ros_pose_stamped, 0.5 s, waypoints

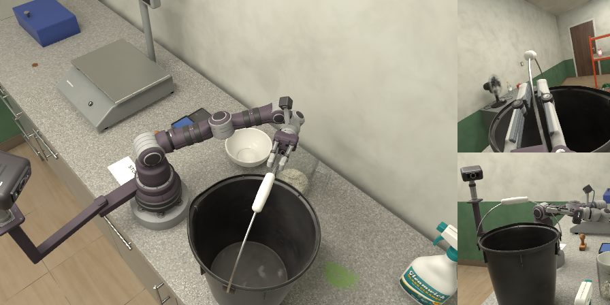R 287 144 1255, 45 -86 25, -89 -46 2, 10. Camera 606 -292 1891, -48 45 -75, 67 74 1
pose: {position: {x: 0.2872, y: 0.1438, z: 1.2548}, orientation: {x: 0.529, y: -0.313, z: 0.672, w: 0.413}}
gripper: {position: 0.0100}

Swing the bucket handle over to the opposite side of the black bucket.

pose: {position: {x: 0.2887, y: 0.1398, z: 1.2577}, orientation: {x: 0.661, y: -0.379, z: 0.576, w: 0.295}}
